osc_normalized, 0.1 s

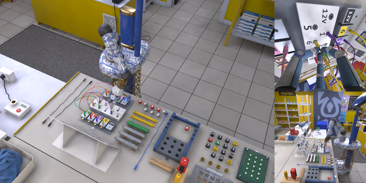R 470 240 924, 40 -23 -89, 79 -41 46, 7, tips 0 -11 147, 10 6 147, -10 6 147. Base. Camera 1516 964 2382, -62 -31 -72, -49 87 4

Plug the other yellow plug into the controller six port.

[0.005, -0.006, -0.009, 0.046, 0.099, 0.007, 0.89, 0.000, 0.000, 0.000, 0.000, 0.000, 0.000, 0.000, 0.000, 0.000, 0.000, 0.000, 0.000]
